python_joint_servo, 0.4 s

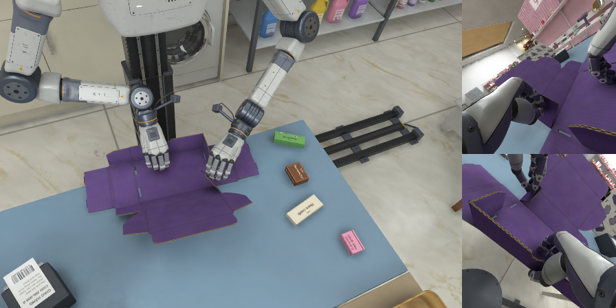R joints -6 31 -71 110 -33 -72 84, 233 -71 837, -2 1 -100, 100 -2 -2, 41, tips 16 19 124, 19 78 125, 4 73 125, -12 70 121, -27 73 109. L joints 12 43 -69 96 56 7 -25, 381 44 890, 30 -44 -85, -49 69 -53, 0, tips 13 -40 123, 21 -49 125, 4 -50 125, -13 -51 122, -28 -53 109. Torso joints 917. Base. Camera 916 -237 1856, -49 31 -81, 42 90 9
right.servo_j([-0.109, 0.535, -1.244, 1.917, -0.573, -1.249, 1.469])
right.gripper.move(0.041)
right.move_thumb(0.016, 0.019, 0.124)
right.move_index(0.019, 0.078, 0.125)
right.move_middle(0.004, 0.073, 0.125)
right.move_ring(-0.012, 0.070, 0.121)
right.move_little(-0.027, 0.073, 0.109)
left.servo_j([0.213, 0.742, -1.205, 1.680, 0.975, 0.123, -0.430])
left.gripper.move(0.000)
left.move_thumb(0.013, -0.040, 0.123)
left.move_index(0.021, -0.049, 0.125)
left.move_middle(0.004, -0.050, 0.125)
left.move_ring(-0.013, -0.051, 0.122)
left.move_little(-0.028, -0.053, 0.109)
torso.move(0.917)
base.move(0.000, 0.000, 0.000)

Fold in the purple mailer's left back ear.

right.servo_j([-0.099, 0.528, -1.243, 1.889, -0.530, -1.236, 1.453])
right.gripper.move(0.040)
right.move_thumb(0.015, 0.021, 0.124)
right.move_index(0.021, 0.076, 0.126)
right.move_middle(0.004, 0.075, 0.126)
left.servo_j([-0.230, 0.334, -0.577, 1.696, 0.708, -0.216, -0.598])
left.move_thumb(0.014, -0.044, 0.123)
left.move_index(0.022, -0.049, 0.125)
left.move_middle(0.005, -0.049, 0.125)
left.move_ring(-0.013, -0.052, 0.122)
